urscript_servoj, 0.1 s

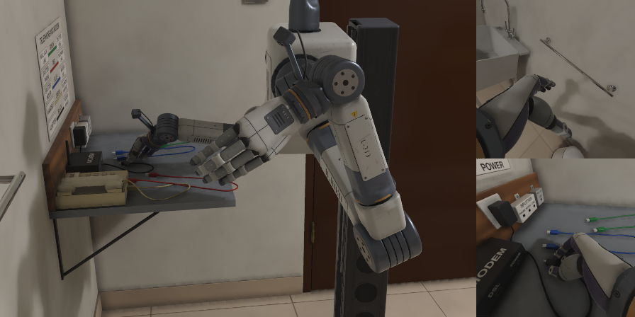R joints 4 29 -3 100 -12 -68 110, 572 -442 794, 65 7 -76, 11 -99 0, 3, tips 16 33 125, 16 59 126, 6 43 74, -10 40 66, -21 39 59. L joints -30 40 104 137 87 -101 75, 241 502 1167, 72 -39 -57, -43 -90 8, 96, tips 15 12 123, 21 -106 124, 4 -106 125, -13 -107 122, -28 -104 102. Torso joints 686. Base. Camera 202 1430 1499, 0 -94 -35, -100 0 -2
servoj([0.0614, 0.4993, -0.0575, 1.7516, -0.2174, -1.1879, 1.9234]) # right
rq_move(246) # right
set_thumb([0.016, 0.033, 0.125]) # right
set_index([0.016, 0.059, 0.126]) # right
set_middle([0.006, 0.043, 0.074]) # right
set_ring([-0.010, 0.040, 0.066]) # right
set_little([-0.021, 0.039, 0.059]) # right
servoj([-0.5185, 0.7023, 1.8229, 2.3969, 1.5252, -1.7577, 1.3023]) # left
rq_move(0) # left
set_thumb([0.015, 0.012, 0.123]) # left
set_index([0.021, -0.106, 0.124]) # left
set_middle([0.004, -0.106, 0.125]) # left
set_ring([-0.013, -0.107, 0.122]) # left
set_little([-0.028, -0.104, 0.102]) # left
set_torso([0.686])
set_base([0.000, 0.000, 0.0000])

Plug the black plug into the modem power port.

servoj([0.0625, 0.4988, -0.0586, 1.7476, -0.2189, -1.1859, 1.9238]) # right
rq_move(255) # right
set_thumb([0.016, 0.045, 0.121]) # right
set_index([0.018, 0.048, 0.122]) # right
set_middle([0.006, 0.043, 0.071]) # right
set_ring([-0.010, 0.040, 0.063]) # right
set_little([-0.021, 0.039, 0.056]) # right
servoj([-0.5188, 0.7034, 1.8224, 2.3977, 1.5248, -1.7576, 1.3040]) # left
set_base([0.000, 0.000, -0.0001])
